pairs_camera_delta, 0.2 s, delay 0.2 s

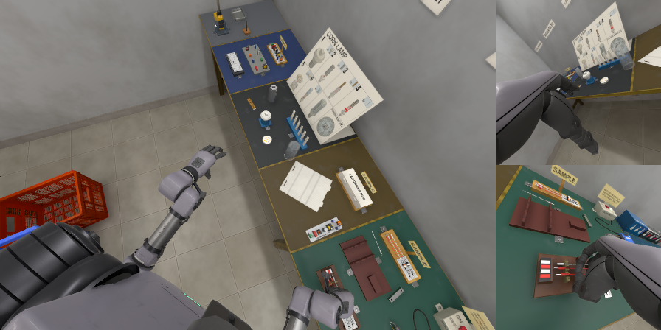R 327 483 728, -2 30 95, 98 22 -5, 0, tips 16 42 108, 21 51 109, 5 44 65, -12 41 58, -27 39 53. L -134 -1 778, 18 7 98, -49 87 3, 96, tips 15 12 123, 26 -105 124, 5 -106 125, -16 -106 122, -40 -102 103. Base. Camera 885, 0 -36 -93

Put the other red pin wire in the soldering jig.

R: position x=+0 y=+2 z=+6 thumb thumb_x=+1 thumb_y=+3 thumb_z=-1 index index_x=+0 index_y=-3 index_z=-2 middle middle_x=+0 middle_y=+0 middle_z=+0 ring ring_x=+0 ring_y=+0 ring_z=+0 little little_x=+0 little_y=+0 little_z=+0 | L: position x=+0 y=+0 z=+0 thumb thumb_x=+0 thumb_y=+0 thumb_z=+0 index index_x=+0 index_y=+0 index_z=+0 middle middle_x=+0 middle_y=+0 middle_z=+0 | base forward=+0 left=+0 turn_left=+0.0
